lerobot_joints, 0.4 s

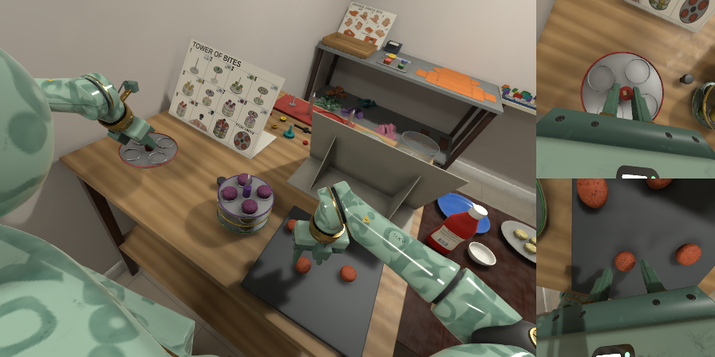R joints 97 60 -95 119 -126 101 9, 435 -265 59, -1 0 -100, 33 -94 0, 49. L joints 95 59 -83 121 91 -93 -93, 533 249 137, 50 -3 -87, -8 -100 -1, 21. Torso joints 276. Base. Camera 98 -188 605, 70 13 -70, 34 -93 16
{"right_j1.pos": 97.0, "right_j2.pos": 59.6, "right_j3.pos": -95.4, "right_j4.pos": 118.6, "right_j5.pos": -126.2, "right_j6.pos": 101.0, "right_j7.pos": 8.6, "right_grip.pos": 44, "left_j1.pos": 94.8, "left_j2.pos": 59.2, "left_j3.pos": -83.1, "left_j4.pos": 121.2, "left_j5.pos": 90.8, "left_j6.pos": -92.9, "left_j7.pos": -93.2, "left_grip.pos": 19, "t1.pos": 275.8, "forward.pos": 0.0, "left.pos": 0.0, "turn_left.pos": 0.0}

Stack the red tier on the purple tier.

{"right_j1.pos": 97.0, "right_j2.pos": 59.6, "right_j3.pos": -95.4, "right_j4.pos": 118.6, "right_j5.pos": -126.2, "right_j6.pos": 101.0, "right_j7.pos": 8.6, "right_grip.pos": 44, "left_j1.pos": 101.1, "left_j2.pos": 45.6, "left_j3.pos": -81.8, "left_j4.pos": 119.0, "left_j5.pos": 99.4, "left_j6.pos": -98.7, "left_j7.pos": -91.4, "left_grip.pos": 11, "t1.pos": 275.8, "forward.pos": 0.2, "left.pos": 0.1, "turn_left.pos": 0.0}
